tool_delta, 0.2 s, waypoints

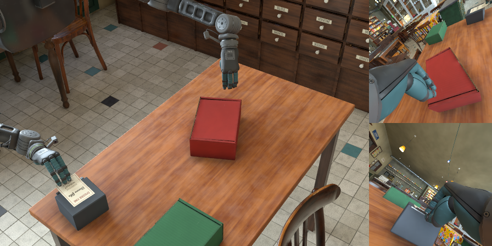R -425 1027 953, 56 56 -61, 38 -83 -42, 0, tips 15 37 123, 21 50 125, 4 50 124, -13 49 121. L 112 957 1338, 0 100 -4, -2 4 100, 0, tips 15 -38 125, 21 -51 126, 4 -51 126, -13 -51 122. Base. Camera 1914, -3 65 76, 100 5 0

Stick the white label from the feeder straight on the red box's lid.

R500522488497500500500t501510497i499492497m500497499r500499500 L500500500t500496500i500502499m500501500r500500500 B500500500
